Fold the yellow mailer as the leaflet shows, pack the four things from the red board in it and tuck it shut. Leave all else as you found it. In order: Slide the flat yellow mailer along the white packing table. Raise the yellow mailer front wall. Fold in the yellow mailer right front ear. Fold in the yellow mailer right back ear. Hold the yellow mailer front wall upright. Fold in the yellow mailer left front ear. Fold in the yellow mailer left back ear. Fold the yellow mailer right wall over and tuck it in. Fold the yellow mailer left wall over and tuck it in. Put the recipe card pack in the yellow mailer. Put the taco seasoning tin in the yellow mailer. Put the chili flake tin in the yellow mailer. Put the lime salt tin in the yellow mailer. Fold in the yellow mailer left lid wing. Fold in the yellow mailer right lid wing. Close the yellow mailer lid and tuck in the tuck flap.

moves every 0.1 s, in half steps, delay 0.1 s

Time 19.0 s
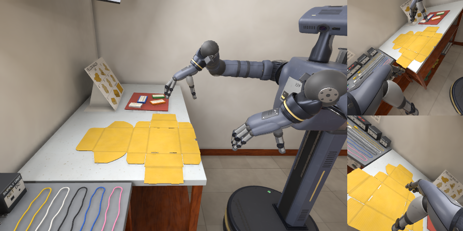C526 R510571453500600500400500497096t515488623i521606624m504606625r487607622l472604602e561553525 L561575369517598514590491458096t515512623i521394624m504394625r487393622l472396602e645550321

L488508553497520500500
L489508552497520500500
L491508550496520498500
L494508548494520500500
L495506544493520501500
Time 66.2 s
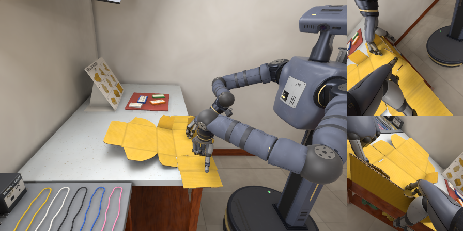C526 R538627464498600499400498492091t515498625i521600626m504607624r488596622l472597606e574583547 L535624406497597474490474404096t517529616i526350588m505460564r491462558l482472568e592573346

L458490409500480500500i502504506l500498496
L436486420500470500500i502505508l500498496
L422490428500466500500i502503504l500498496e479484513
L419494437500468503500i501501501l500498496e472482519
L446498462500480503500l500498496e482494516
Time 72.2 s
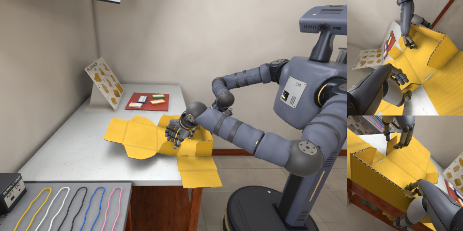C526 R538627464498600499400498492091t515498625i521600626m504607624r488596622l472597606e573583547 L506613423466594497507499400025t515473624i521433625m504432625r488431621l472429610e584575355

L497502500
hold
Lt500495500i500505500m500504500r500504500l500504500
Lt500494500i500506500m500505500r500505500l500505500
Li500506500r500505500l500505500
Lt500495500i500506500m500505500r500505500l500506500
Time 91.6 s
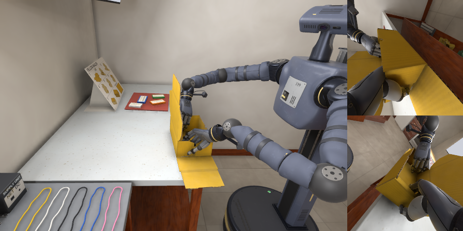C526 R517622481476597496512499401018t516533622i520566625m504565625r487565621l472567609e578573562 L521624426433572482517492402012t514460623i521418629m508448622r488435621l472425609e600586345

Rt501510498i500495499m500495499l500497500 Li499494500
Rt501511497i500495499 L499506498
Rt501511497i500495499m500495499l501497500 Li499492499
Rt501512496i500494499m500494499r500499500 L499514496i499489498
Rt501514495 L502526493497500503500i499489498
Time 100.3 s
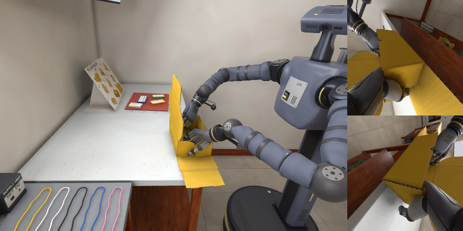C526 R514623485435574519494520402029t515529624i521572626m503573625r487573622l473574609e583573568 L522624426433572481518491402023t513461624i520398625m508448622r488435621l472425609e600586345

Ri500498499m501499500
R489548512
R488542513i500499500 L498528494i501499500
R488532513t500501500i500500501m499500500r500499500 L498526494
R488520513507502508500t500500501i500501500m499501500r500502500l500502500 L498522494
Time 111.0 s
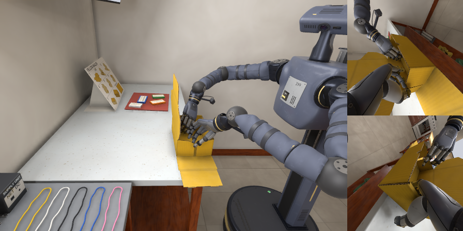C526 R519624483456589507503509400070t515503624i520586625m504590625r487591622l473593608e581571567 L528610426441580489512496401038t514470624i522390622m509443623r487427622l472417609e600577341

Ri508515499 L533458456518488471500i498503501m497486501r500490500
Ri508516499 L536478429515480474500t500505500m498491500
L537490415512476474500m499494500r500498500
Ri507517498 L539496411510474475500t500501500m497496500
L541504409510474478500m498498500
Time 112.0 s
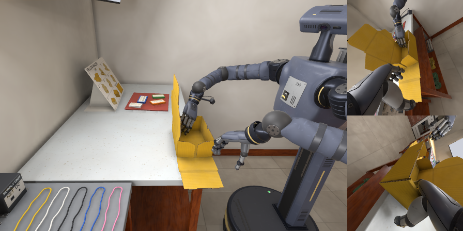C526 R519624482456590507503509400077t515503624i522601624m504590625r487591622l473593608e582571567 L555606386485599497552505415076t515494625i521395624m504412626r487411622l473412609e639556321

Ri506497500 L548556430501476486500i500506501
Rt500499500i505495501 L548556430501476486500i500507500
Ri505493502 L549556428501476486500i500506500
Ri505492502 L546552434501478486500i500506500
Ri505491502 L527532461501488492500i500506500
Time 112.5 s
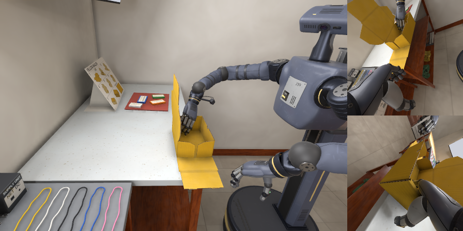C526 R519624482456590506503508400077t515503624i521599624m504590625r487591622l473593608e581571567 L570622367499600497571498429071t515494625i521405626m504412626r487411622l473412609e654544321

Ri505490502 L507510486500496497500i500506500
Ri504489502
Ri504488502 L497500503499500498500
Ri504486502
Ri504485502
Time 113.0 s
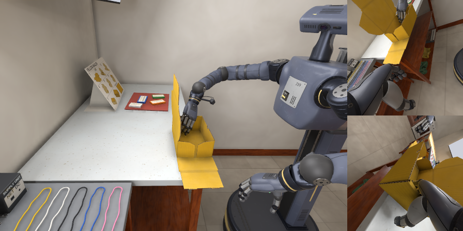C526 R519624481456590506503508400076t515503624i521597624m504590625r487591622l473593608e581571567 L572624363502600497573497432068t515494625i521412626m504412626r487411622l473412609e655543322

Ri504485502
Ri504484502
Ri504483502 L497500503
Ri503483502 L495500504
Ri503482501
Ri503482501
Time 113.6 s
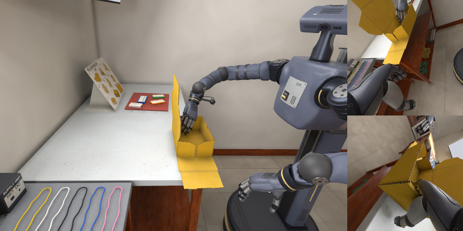C526 R519624481456590506503508400075t515503624i521595625m504590625r487591622l473593608e581571567 L572624363502600497573497432068t515494625i521412626m504412626r487411622l473412609e654543322

Ri503481501
hold
Ri503483500 Lt501516499i500497501m500514500r500514500l498506501
Rt500501500i503483500 Lt502522497i501482496m499510502r498513501l498517503
Lt502525494i502482496m499518496r498518498l498517502
Ri503484500 Lt502522491i503482495m500517495r500517496l500517501
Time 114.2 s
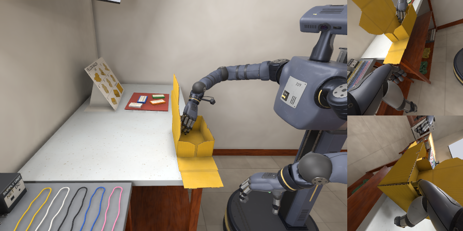C526 R519624481456590506503508400073t515503624i521591626m504590625r487591622l473593608e581571567 L572624363502600497573497432079t516508624i521406626m504421626r487422622l471419611e654543322

Lt501516492i503482493m501517494r501517495l503516499
Li502483492m501516493r502516494l504515497
Li501484491m501515491r502515492l505515496
Ri503486500 Li501486490m501514490r502514491l506514495
Li501488490m501513489r502513490l506513494
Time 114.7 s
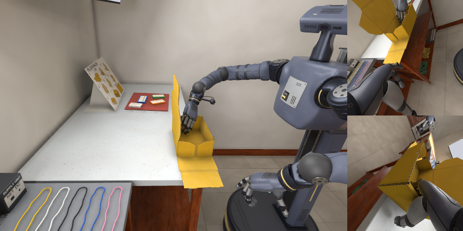C526 R519624481456590506503508400072t515503624i521589625m504590625r487591622l473593608e581571567 L572624364502600497573497432096t518531614i525376614m505447616r488447614l474446609e654543322

Li501489490m500512489r502512490l505513493
Ri503488501 Li501489489m500511488r502511489l505512492
Li501492492m500510488r501510488l504510492
Ri503489501 Lm500508487r501509488l503507493
Rt500499500 L496524501501500502500m500507487r501508487l503503495
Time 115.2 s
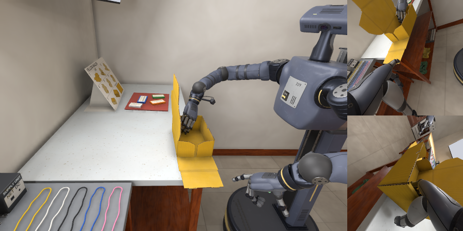C526 R519624481456590506503508400071t515503624i521588626m504590625r487591622l473593608e581571567 L572624364502600497573497432096t517531614i526358598m505466598r491467597l481466598e654543322

Ri503490500 L492566499504500505500m500504489r501507487l503502495
Ri503490500 L484590500507500505500m500501492r501504489l503501496
Ri503491500 L477588501505500506500m500499494r500501491l503501495
L470562508504500505500m500498495r500500493l503501496
Ri503492501 L459526514m500498495r500499494l503500496
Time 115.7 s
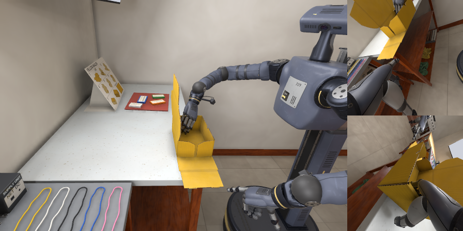C526 R519624481456590506503508400072t515502624i521588625m504590625r487591622l473593608e581571567 L569641364498600501573502432096t517531614i527357597m505472581r492475579l482472589e648551321

Ri503492501 L456494517m500498495r500499494l502500496
Ri503493501 L463474516498502501500m500498495r499498495l502500496
L474458512498504501500m500497495r499498495l502500495
Rt500501500 L482444510500506500500m500497496r499498495l502500495
Ri503494500 L485436510500508500500i500500499m500497496r500497496l502500495
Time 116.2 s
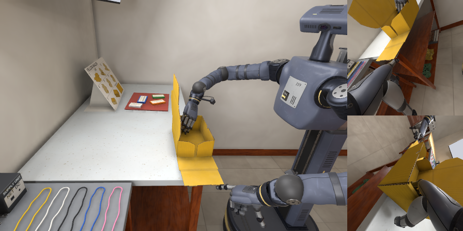C526 R519624481456590506503508400072t515502624i521589626m504590625r487591622l473593608e581571567 L560639367497600502572504431096t517531614i527357597m505468573r492473571l483473582e643557321

L481438514501512502500m500497496r500497496l502499495
Ri504494501 L473444518504518502500i501499498m500497496r499497496l502499495
L467448523504522502500m500496496r499497496l502499495
Ri504494501 L463452527504524502500i501497498m500496497r499497496l501499495
L460456530505526503500i500498499m500497498r499496497l501499495e456520507
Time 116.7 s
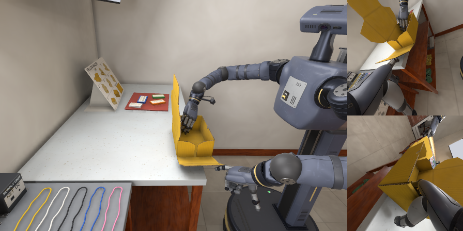C526 R519624481456590506503509400072t515503624i521589626m504590625r487591622l473593608e581571567 L554622371495600504561506421096t517531614i527357597m505463566r491468564l483473574e640557321

Ri504495501 L457460532507526502500i499499500r499496497l501499495e450518509
L455464536508526503500i498500500r499497498l501498495
Ri503496501 L456470541508524503500i498499498l501498496
L457474545507522502500i499496494l501498496
L458476549504520502500i500495493l500498496
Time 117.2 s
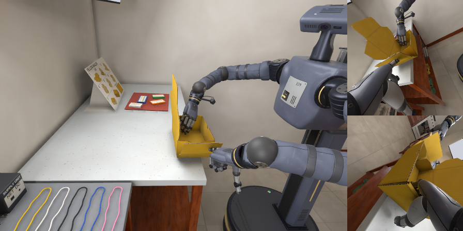C526 R519624481456590506503509400072t515503624i521589626m504590625r487591622l473593608e581571567 L544611381494599512540513409096t517531614i526357598m505460564r490463559l482471567e626563324

L461480552504516502500i501496494l500498496
Ri504497500 L465482554503514500500i502499498l500498496
L465482554501514502500i502503503l500498496
L473488542500510500500i502506507l500497496
L487496522500504500500i500505508l500497496
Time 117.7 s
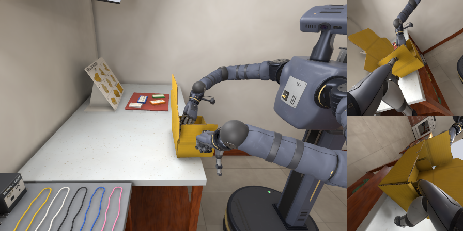C526 R519624481456590506503509400072t515503624i521590625m504590625r487591622l473593608e581571567 L534605395495599516524517404096t517531614i528355593m505460564r490463559l480468561e610568332

Li498505507l500497497
L497502500i497504506l500497497
Li496500500l500497497
Ri504497501 Li497495494
hold
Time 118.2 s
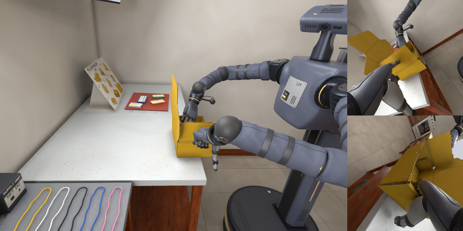C526 R519624481456590506503509400072t515503624i521590625m504590625r487591622l473593608e581571567 L533604398495598517522517404096t517531614i525362604m505460564r490463559l479463555e608569333

L496504501i500494494
Li503495494
Li506495494
L496502501i508496493
Li507496493
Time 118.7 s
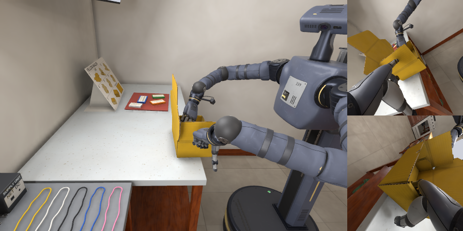C526 R519624481456590506503509400072t515503624i521590625m504590625r487591622l473593608e581571567 L533604398495598517522517404096t517531614i526356596m505460564r490463559l479462554e608569333

Ri504498501 L495502504t498477510i501506507m500501518r500502516l502505511
L492500518504504505500t498469510i490546530m499472554r498480553l501499538e494498502
L486500533508506509500t498474508i489550529m499446557r498443559l497470553
L483500541510508512500i493537518l493437538
L483500541510508512500t500498501i498515503r499461511
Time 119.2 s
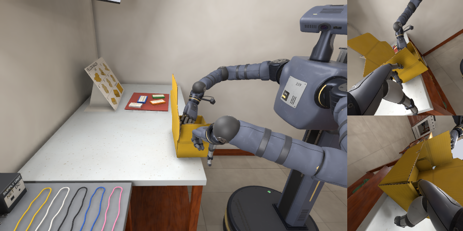C526 R519624482456590506503509400072t515503624i521590625m504590625r487591622l473593608e581571567 L531604403491597521518522404076t515503624i522399624m504425622r488430619l479449604e605570335

L484500540510506512500
L484500540510506512500t500501499i500503500
L483500541510508512500t500497499
L483500541510508512500t500498500i500502500m500499500
L481502543510506512500t500492501i500504500m500501500
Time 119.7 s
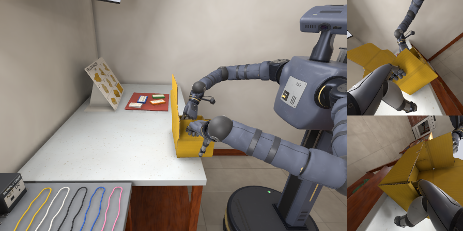C526 R519624482456590506503509400072t515503624i521590626m504590625r487591622l473593608e581571567 L527603413482594530509532406078t515501625i521408626m504409625r487407622l473406607e603574338

L483502544510506512500t500499500i499494499m500499500
Ri504499501 L482502547509508511500i500490499m500498500e482512519
L484504543508508509500i500487499
L488504526505504506500i500491499
Ri504499500 L494506508i500494500
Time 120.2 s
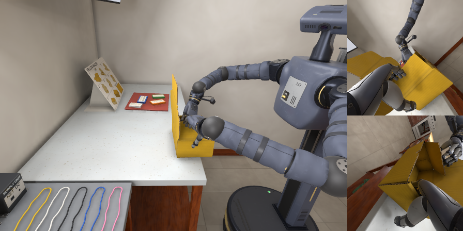C526 R519624482456590506503509400072t515503624i521590626m504590625r487591622l473593608e581571567 L523602425475588541498542409076t515498624i521408625m504407625r487407622l473406607e598578343

hold
Li500499500
L495504504t500496500i500504500m500504500r500504500l500504501
L495508510t500495500i500506500m500505500r500505500l500504502
L495516512t500495500i500507501m500505500r500505500l500504501
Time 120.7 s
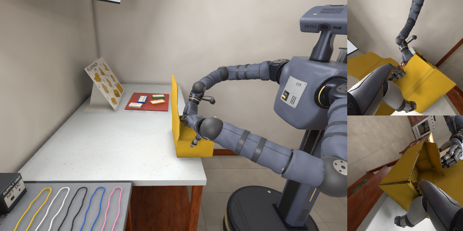C526 R519624482456590506503509400073t515503624i521591625m504590625r487591622l473593608e581571567 L523602426474587542498543410077t515498624i521403625m504408625r487408621l473407608e598579343

L495520515t500495500i500508501m500505500r500505500l500508501
L495522515497500500500t500495500m500505500r500505500l500507501
L496528514492498499500m500505500r500505500l500505500
L496534514483494499500t500496500i500504500m500505500r500505500l500504500
L499542511475494498500t500496500i500504500m500505500r500505500l500504500
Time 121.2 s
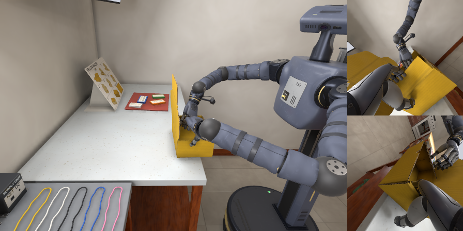C526 R519624482456590506503509400073t515503624i521591625m504590625r487591622l473593608e581571567 L523607430474588539498540408062t515490624i521411626m504416625r487416621l473417609e596580345

L500548506470494496500t500496500i500504500m500505500r500505500l500504500
L500540503473494497500t500501500i500504500m500499500r500505500l500504500
L497526500479494497500i500504500m500499500r500505500l500504500
L497520497483496499500i501500500r500505500l500504500
L497516497486496499500t500491500i500503500m500503500r500499500l500498500
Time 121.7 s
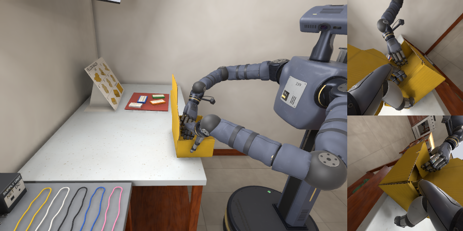C526 R519624482456590506503509400073t515503624i521591625m504590625r487591622l473593608e581571567 L523617430474595515505517402056t515489624i521416625m504419625r487425622l473424609e592576347

L497514497487496498500
L499514496487498498500e491486502
L499514496489498499500t500494499i500505500m500504500r500501500l500502500
L498512494492498499500t500495499i500505500m500505500r500501500l500503500
L498512494i500505500l500504500
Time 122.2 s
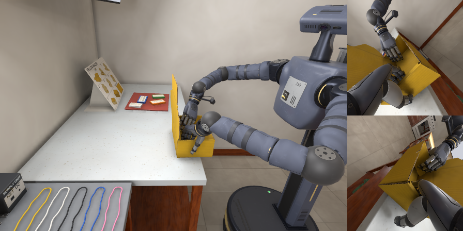C526 R519624482456590506503509400073t515503624i521591625m504590625r487591622l473593608e581571567 L524620429474597504507506400044t515480624i521419625m504422625r487424622l473422609e591574347

L498510494496498498500t500497500i500504500m500504500r500501500l500503500
L496510493t500497500i500504500m500504500l500503500
Ri504498501 L496508495497500500500t500497500i500504500m500504500l500503500
L498508494497500500500t500497500i500504500m500504500r500501500l500503500
L498506494t500495499i500504499m500504499l500503500
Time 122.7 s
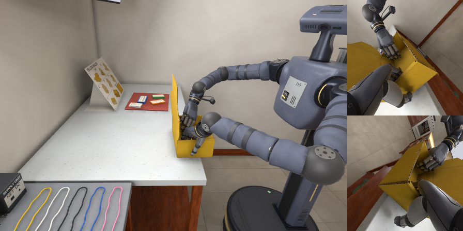C526 R519624482456590506503509400073t515503624i521591625m504590625r487591622l473593608e581571567 L524622427475597501508503400033t515474624i520425625m504427625r488425622l472427609e591574347

L496506495499500498500t500494499i500505499m500505499r500501500l500503500
Lt500494498i500505499m500505499r500501500
R497502500500500500500 L497502500t500494499i500505500r500501500
Lt500494498i500506499m500505499r500502500l500501500
L497502500500500500500t501492498i500506499m500505499l500501500
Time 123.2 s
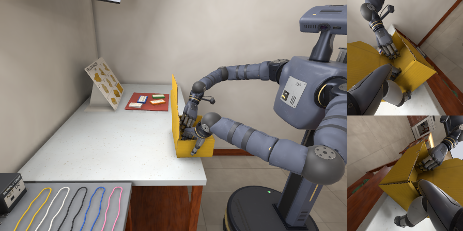C526 R519624482456590505503507400072t515503624i523590626m504590625r487591622l473593608e582571568 L524622427475597500508502400025t516469623i520428625m504430625r488426622l472431609e591574347

L499502498t501490498i500507499m500506500r500502500l500502500
Ri500499500 Lt501489497m500506499r500502500
R498506501i499500500 Lt501488497i500508499
R500516506507500499500 Lt501486496i500509498m501508498r500502500l500502500
R501528510513500497500i499501499 Lt501485495i500510497r500502500
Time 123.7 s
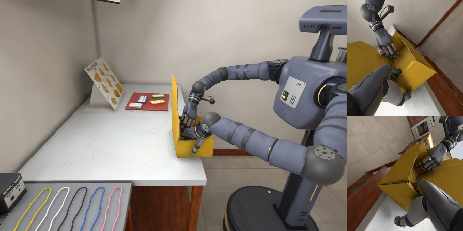C526 R519624481456590505503508400072t515503624i523590626m504590625r487591622l473593608e582571567 L524622427475597500508502400023t516469623i521430625m504431625r488430621l472433609e591574347

R499532511513502497500i499500500 Lt501483494i500510497m500508498r500502500
Ri500499500 L499502498499498498500t501483494i500511497r500503499
R495532510 L499502496497498497500t502482494m500509498
L498504494t502481493i500512497m501510497r500502500
L498504494t503480493i500513497
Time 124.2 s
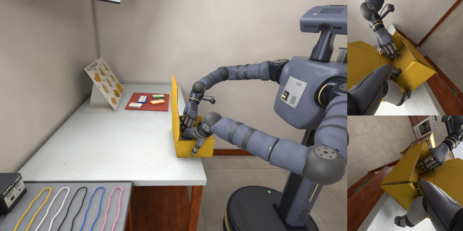C526 R520624482457590507504509401073t515503624i519592625m504590625r487591622l473593608e581571567 L524622426475597499509501400022t515468623i521430625m503431625r488432621l472435609e591574347

Ri503497501 L499504493r500502500
Ri503496502 L498504491t503479492i500514497m500511497r500503499
L498506491t502478491i499515496m500512496
Ri504495502 L498506491
L496504490t503478491i499516496m501512496r500503499
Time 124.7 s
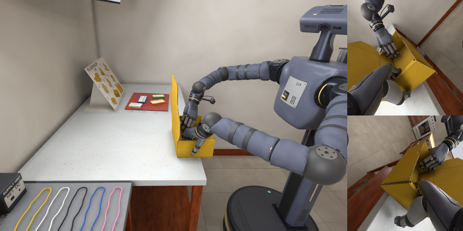C526 R520624482457590506504509400074t515503624i519593625m504590625r487591622l473593608e582571567 L524622426475597499509502400019t515465623i520431625m504432625r487433621l472435609e591574347

Ri504494501 L496504490t503478490i500516495m501512496
Ri504494501 Lt503477490i500517495m501513496r500503500l500502500
Ri504494501 Lt503477490i500517495m500513496
Ri504494501 Lt503477489i500516495m500512496r501503500l500502500
L497500500499500498500t503478490i500513496m500510497r500503500l501503500
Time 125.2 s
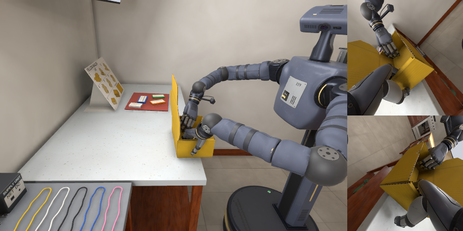C526 R520624482456590506504509400073t515503624i520591625m504590625r487591622l473593608e581571567 L524623424476597499509501400004t516458621i520439623m504439624r487436621l472436609e592574346

Ri504495501 Lt503478489i500515495m501512496
Lt504476488i499516495r500503499l500503500
Lt504474486i499517494m501514495r500504499l500503499
L497502500500498500500t504475487i499516494m501512495
Ri504494501 L496500498497496505500t502488495i500507498m500505498r500501500l500501500
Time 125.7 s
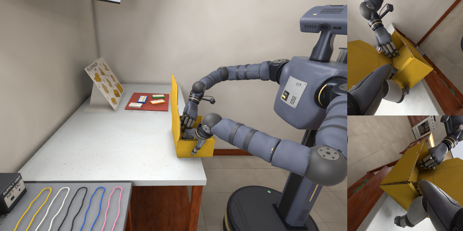C526 R520624482456590506503509400073t515503624i521591625m504590625r487591622l473593608e581571567 L524622424476597498509500400003t515458621i520440624m504440625r487439621l472439609e592574346

L496498495491496513500t500500499i501499500m500499500r500499500l500499500
L495498494487494519500t500501500i501498500m500498500r500497500l500498500
L493498492487492519500t500503500i501497500m500498500r500497500l500497500
L495498491487492519500t500504500i500497499m500498499r500496500l499496500
Ri504493501 L492498491487494519500t500514502i500491500m500492499r500493500l500491500
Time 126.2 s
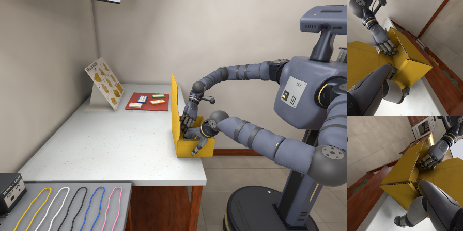C526 R520624482456590506503509400073t515503624i521592625m504590625r487591622l473593608e581571567 L524622423463592488514493401011t516460621i521434625m504434626r487434622l472435610e593572345

L492498491489494520500t500520503i499485500m500487499r501486499l501485499
L493498492489492520500t499518502i499484500m499487499r501486499l502484499
L495500494487494519500t499511501i500492500m499491499l501492499
L495500497487494519500t500505500i500502500m500499500r500500501l500499500
L496500498489494518500i501506501m500504501r499504501
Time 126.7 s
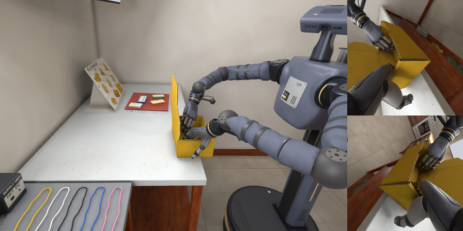C526 R520624482456590506503509400072t515503624i521591625m504590625r487591622l473593608e581571567 L523620420448582475522485404049t515481624i521417625m504418624r488417621l473418609e595573343

L496502498489494518500
L493502495487494519500t500501500i500504500m500504500l500501500
L493502492487494519500m500504500r500502500
L492508491489494512500i499504499m500505499r500503500
Ri504492500 L492518491i499505499
